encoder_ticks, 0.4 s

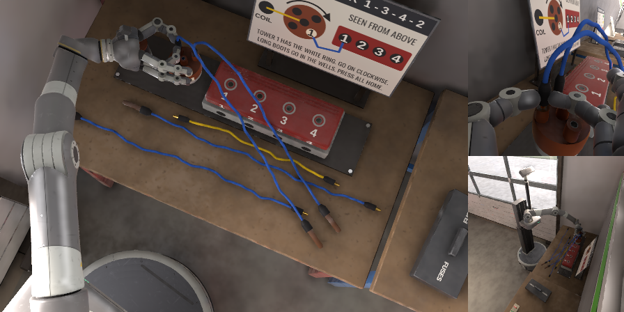R joints -42 79 0 50 126 -100 67, 781 288 170, 69 -71 -14, -71 -70 5, 9, tips 0 -20 158, 30 93 177, 0 13 160, -30 93 177. Torso joints 802. Base. Camera 360 -190 1507, 19 13 -97, 58 -81 0
1565,2944,2047,2618,3486,905,2806,9,0,-20,158,30,93,177,0,13,160,-30,93,177,802,0,0,2048

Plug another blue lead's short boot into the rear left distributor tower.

1565,2946,2047,2618,3487,906,2805,0,0,-5,149,30,95,177,0,-10,145,-30,94,176,802,0,0,2048
